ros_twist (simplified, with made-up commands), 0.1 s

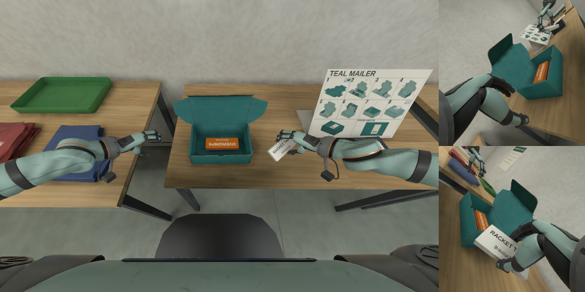R 401 -233 151, 29 29 -91, 64 65 41, 45, tips 12 10 104, 17 67 105, 3 67 105. L 397 235 151, 28 -28 -92, -64 65 -40, 51, tips 13 -7 105, 18 -71 106, 4 -71 105. Base. Head 0 52. Camera 119 -1 595, 53 0 -85, 0 -100 0

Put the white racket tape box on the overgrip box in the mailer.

right_twist: {linear: {x: 0.078, y: 0.216, z: -0.024}, angular: {x: 0.18, y: 0.18, z: -0.61}}
right_gripper: {position: 0.030}
right_thumb: {thumb_x: 0.000, thumb_y: 0.000, thumb_z: 0.000}
right_index: {index_x: 0.000, index_y: 0.000, index_z: 0.000}
right_middle: {middle_x: 0.000, middle_y: 0.000, middle_z: 0.000}
left_twist: {linear: {x: 0.000, y: 0.000, z: 0.000}, angular: {x: 0.00, y: 0.00, z: 0.00}}
left_gripper: {position: 0.051}
left_thumb: {thumb_x: 0.000, thumb_y: 0.000, thumb_z: 0.000}
left_index: {index_x: 0.000, index_y: 0.000, index_z: 0.000}
left_middle: {middle_x: 0.000, middle_y: 0.000, middle_z: 0.000}
cmd_vel: {linear: {x: 0.000, y: 0.000}, angular: {z: 0.00}}
head: {pan: 0.00, tilt: 0.00}
